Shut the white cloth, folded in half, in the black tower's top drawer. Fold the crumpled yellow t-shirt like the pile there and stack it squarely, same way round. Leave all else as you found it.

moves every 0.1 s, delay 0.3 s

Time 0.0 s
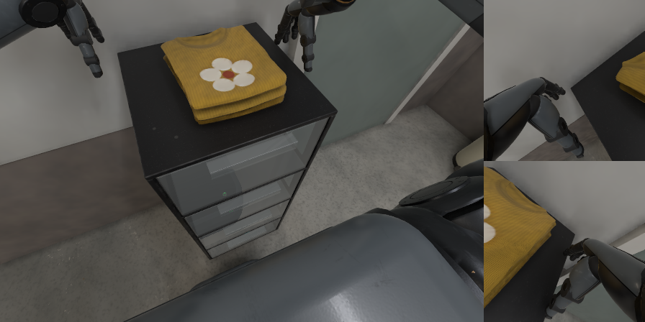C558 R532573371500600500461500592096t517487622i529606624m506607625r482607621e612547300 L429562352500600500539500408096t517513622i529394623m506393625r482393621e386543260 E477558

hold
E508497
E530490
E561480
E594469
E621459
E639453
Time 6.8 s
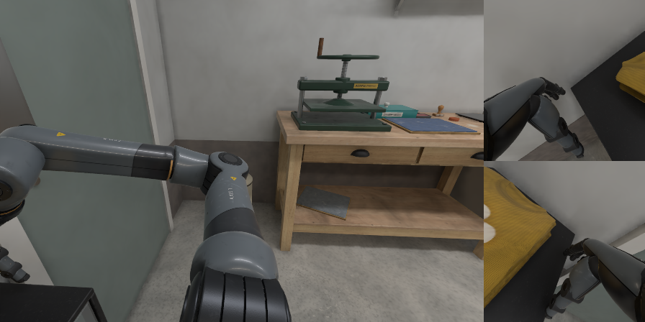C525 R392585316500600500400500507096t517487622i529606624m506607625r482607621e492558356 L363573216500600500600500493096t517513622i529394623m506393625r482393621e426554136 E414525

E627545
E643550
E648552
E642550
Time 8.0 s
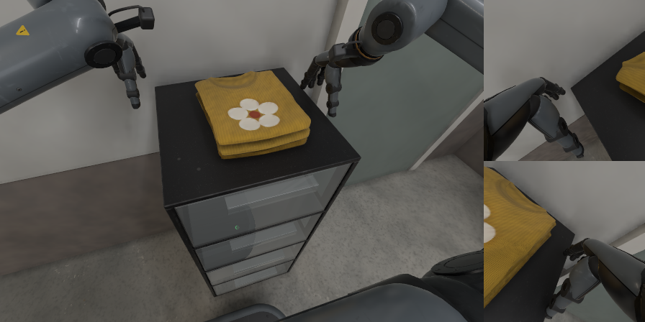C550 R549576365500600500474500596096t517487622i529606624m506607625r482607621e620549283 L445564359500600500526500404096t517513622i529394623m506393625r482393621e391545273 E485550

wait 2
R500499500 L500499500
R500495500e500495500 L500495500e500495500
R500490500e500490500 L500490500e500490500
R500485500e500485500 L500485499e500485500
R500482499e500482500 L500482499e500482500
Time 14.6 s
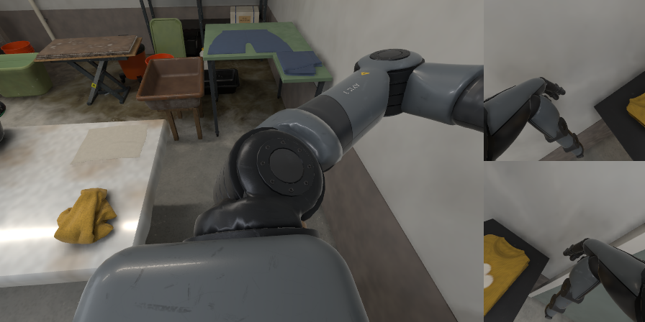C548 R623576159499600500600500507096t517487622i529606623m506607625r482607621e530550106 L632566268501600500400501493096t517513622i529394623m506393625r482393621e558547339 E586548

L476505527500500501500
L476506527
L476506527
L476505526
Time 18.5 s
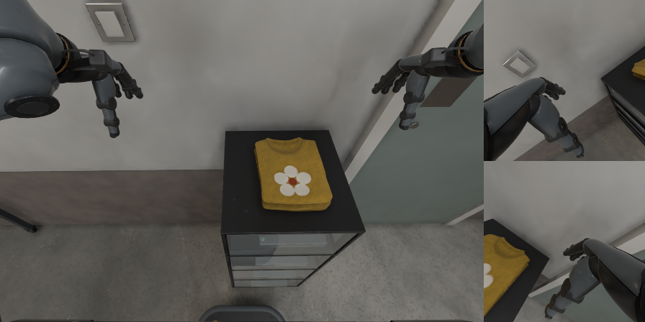C552 R582575348500600500500500600096t517487622i529606623m506607625r482607621e630548250 L442571339500600500500500400096t517513622i529394623m506393625r482393621e379528250 E500552

L502499500 B500500433
R501500499 B500500429
B500500427
L500500500 B500500427
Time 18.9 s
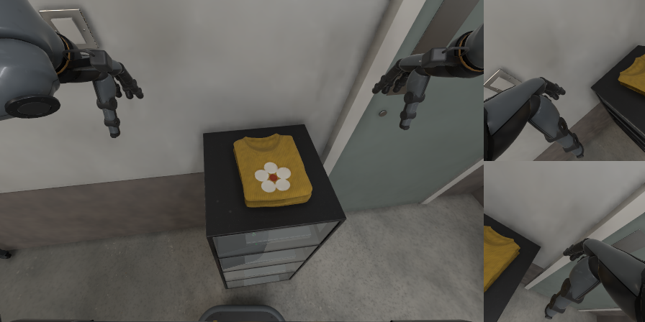C552 R583575348500600499500501600096t517487622i529606623m506607625r482607621e630548247 L442571339500600500500500400096t517513622i529394623m506393625r482393621e379528253 E500552

B500500430
B500500437
L500500499 B500500447
B500500460
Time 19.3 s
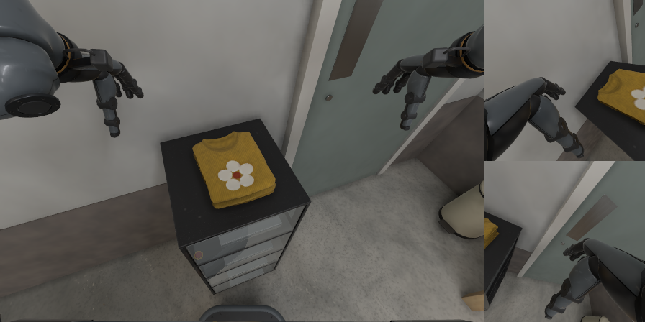C552 R583575348500600500500500600096t517487622i529606623m506607625r482607621e630548247 L442571340500600500500500400096t517513622i529394623m506393625r482393621e379529253 E500552

R498499500 L498500499 B500500473
B500500487
R497500501 L498500500
B500500500
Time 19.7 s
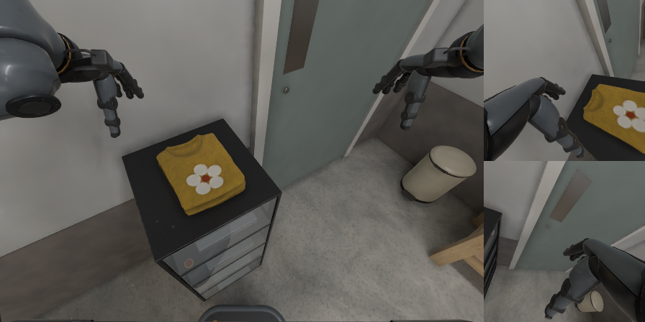C552 R583575348499600500500500600096t517487622i529606623m506607625r482607621e629548250 L442571340500600500500500400096t517513622i529394623m506393625r482393621e378528251 E500552

L499500500 B500500498
B500500495
B500500493
B500500491
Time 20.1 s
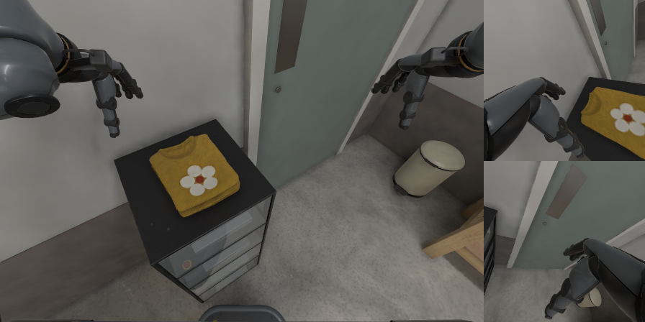C552 R582575348500600500500500600096t517487622i529606623m506607625r482607621e629548251 L442571339500600500500500400096t517513622i529394623m506393625r482393621e378528249 E500552

B500500490
B500500489
B500500488
B500500487
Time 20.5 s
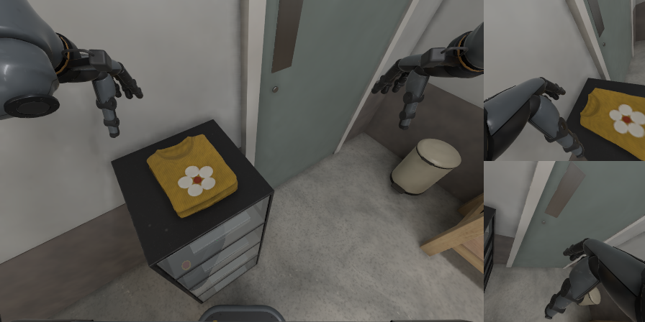C552 R582575348500600500500500600096t517487622i529606623m506607625r482607621e629548251 L442571339500600500500500400096t517513622i529394623m506393625r482393621e378528250 E500552

B500500486
B500500486
B500500485
B500500484
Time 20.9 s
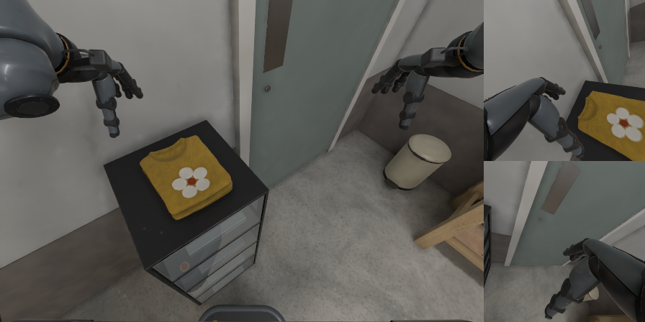C552 R582575348500600500500500600096t517487622i529606623m506607625r482607621e629548250 L442571339500600500500500400096t517513622i529394623m506393625r482393621e378528250 E500552

B500500483
B500500483
B500500483
B500500482
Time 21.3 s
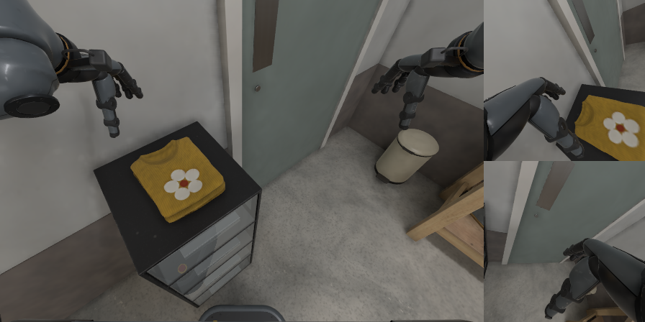C552 R582575348500600500500500600096t517487622i529606623m506607625r482607621e629548250 L442571339500600500500500400096t517513622i529394623m506393625r482393621e378528250 E500552

B500500482
B500500482
B500500483
B500500483
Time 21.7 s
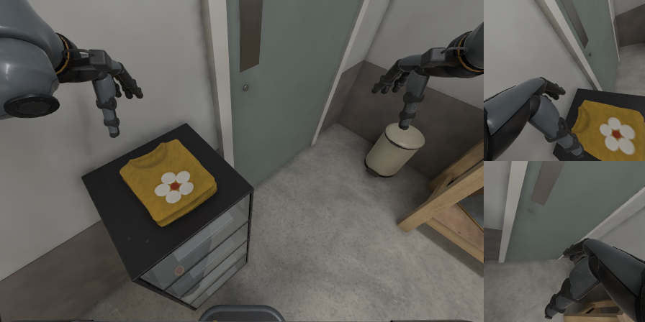C552 R582575348500600500500500600096t517487622i529606623m506607625r482607621e629548250 L442571339500600500500500400096t517513622i529394623m506393625r482393621e378528250 E500552

B500500484
B500500484
B500500485
B500500486
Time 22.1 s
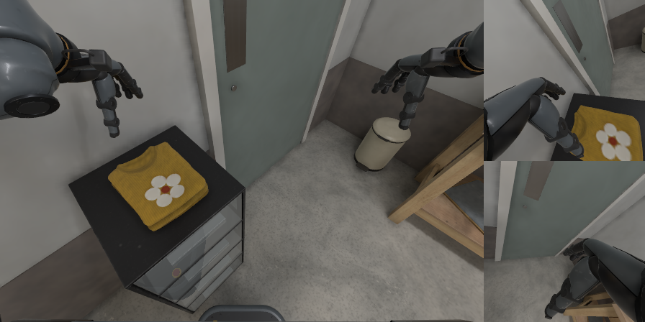C552 R582575348500600500500500600096t517487622i529606623m506607625r482607621e629548250 L442571339500600500500500400096t517513622i529394623m506393625r482393621e378528250 E500552

B500500487
B500500488
B500500489
B500500491
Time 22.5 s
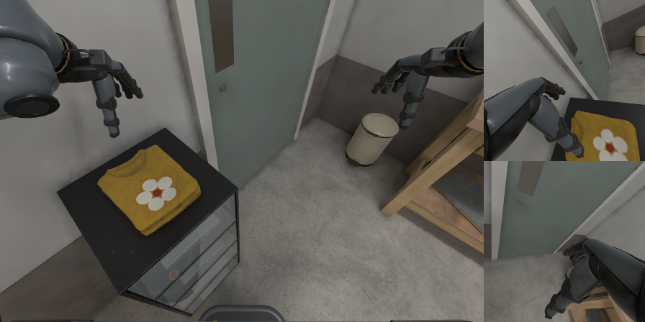C552 R582575348500600500500500600096t517487622i529606623m506607625r482607621e629548250 L442571339500600500500500400096t517513622i529394623m506393625r482393621e378528250 E500552

B500500492
B500500493
B500500494
B500500496
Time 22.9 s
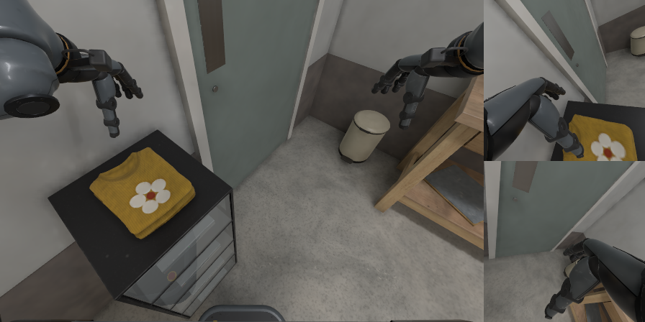C552 R582575348500600500500500600096t517487622i529606623m506607625r482607621e629548251 L442571339500600500500500400096t517513622i529394623m506393625r482393621e378528250 E500552

hold
hold
hold
hold
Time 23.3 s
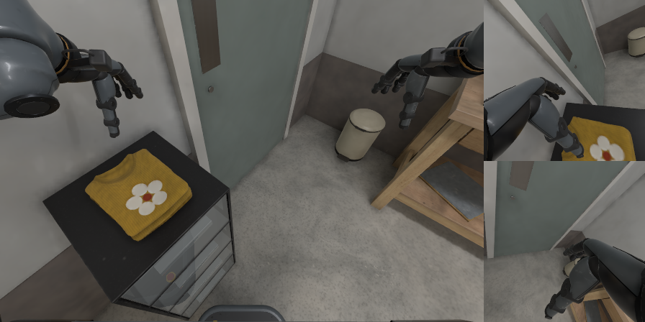C552 R582575348500600500500500600096t517487622i529606623m506607625r482607621e629548251 L442571339500600500500500400096t517513622i529394623m506393625r482393621e378528249 E500552

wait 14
E502501
E519507
E549517
E584528
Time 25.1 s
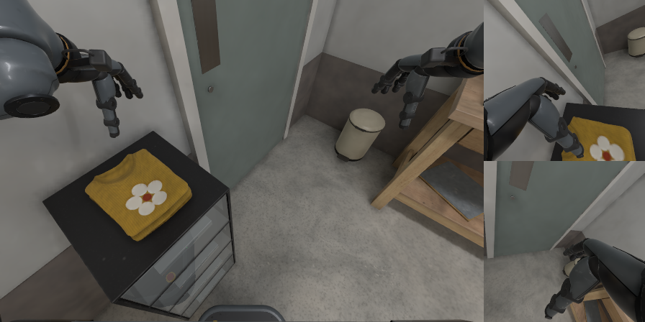C552 R582575348500600500500500600096t517487622i529606623m506607625r482607621e629548251 L442571340500600500500500400096t517513622i529394623m506393625r482393621e378528249 E500552

E612538
E628543
E628543
E612537
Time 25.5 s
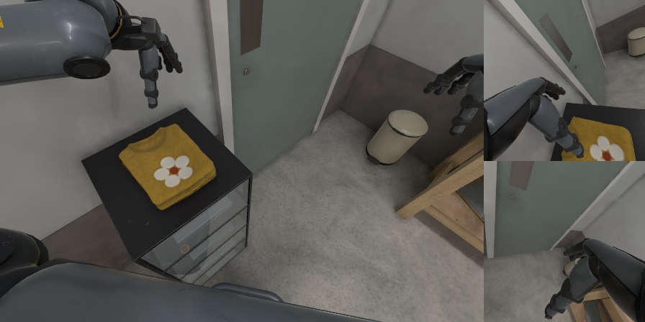C558 R613573321500600500529500596096t517487622i529606623m506607625r482607621e629547214 L476569354500600500471500404096t517513622i529394623m506393625r482393621e388526286 E517558

E582527
hold
hold
hold
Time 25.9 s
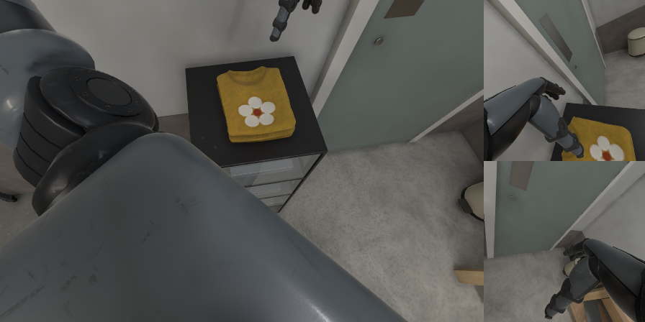C567 R641571259499600500572500570096t517487622i529606623m506607625r482607621e604544158 L537567354500600500428500430096t517513622i529394623m506393625r482393621e428524338 E546567

hold
hold
hold
hold
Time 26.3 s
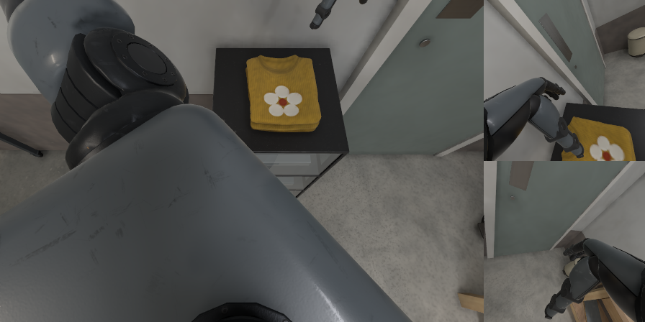C569 R642570250499600500577500564096t517487622i529606623m506607625r482607621e598544151 L546567352499600500423500436096t517513622i529394623m506393625r482393621e435523343 E550569

E495499
E475493
E444485
E410475
E384468
E371465
E374466
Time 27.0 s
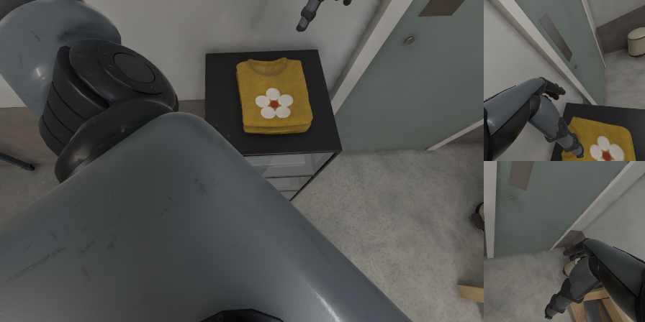C567 R639571268500600500567500574096t517487622i529606623m506607625r482607621e609544165 L529567356500600500433500426096t517513622i529394623m506393625r482393621e421524332 E542567

E393471
E426479
hold
hold
